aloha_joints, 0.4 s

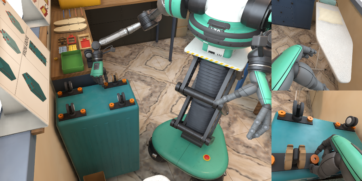R joints -20 42 27 76 89 -69 -64, 290 -503 731, -12 22 -97, 90 44 -2, 17, tips 16 24 124, 15 69 125, 6 44 71, -10 40 62, -22 40 56. L joints 70 66 -57 135 -136 97 -34, 483 211 1109, 59 -40 -70, -36 -91 21, 96, tips 15 12 123, 21 -106 124, 4 -106 125, -13 -107 122, -28 -104 102. Torso joints 298. Base. Camera 944 231 1568, -58 -45 -68, -60 80 -2
[1.225, 1.143, -0.999, 2.360, -2.374, 1.685, -0.601, 1.00, 0.015, 0.012, 0.123, 0.021, -0.106, 0.124, 0.004, -0.106, 0.125, -0.013, -0.107, 0.122, -0.028, -0.104, 0.102, -0.357, 0.735, 0.471, 1.326, 1.557, -1.211, -1.123, 0.18, 0.016, 0.024, 0.124, 0.015, 0.069, 0.125, 0.006, 0.044, 0.071, -0.010, 0.040, 0.062, -0.022, 0.040, 0.056, 0.298, 0.000, 0.000, 0.000]

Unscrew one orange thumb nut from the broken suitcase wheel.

[1.227, 1.141, -0.999, 2.360, -2.375, 1.688, -0.601, 1.00, 0.015, 0.012, 0.123, 0.021, -0.106, 0.124, 0.004, -0.106, 0.125, -0.013, -0.107, 0.122, -0.028, -0.104, 0.102, -0.474, 0.613, 0.577, 1.492, 1.449, -1.029, -0.831, 0.11, 0.015, 0.028, 0.124, 0.015, 0.063, 0.125, 0.006, 0.044, 0.075, -0.010, 0.040, 0.066, -0.021, 0.039, 0.059, 0.298, 0.000, 0.000, 0.000]
